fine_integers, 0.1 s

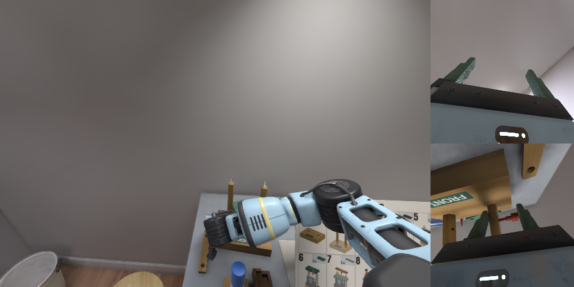R 543 -264 68, 60 -40 -70, 56 83 0, 60. L 699 308 776, 99 -16 -2, 14 93 -33, 110. Base. Camera 119 -37 655, 81 -36 -46, -41 -91 0
54280,-26393,6757,6887,22572,-2902,6005,69930,30825,77619,-1438,15973,-3897,11000,0,0,0

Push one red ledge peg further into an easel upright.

54254,-26446,6824,6866,22528,-2877,5432,69934,30827,77619,-1438,15973,-3896,11000,3,-21,1
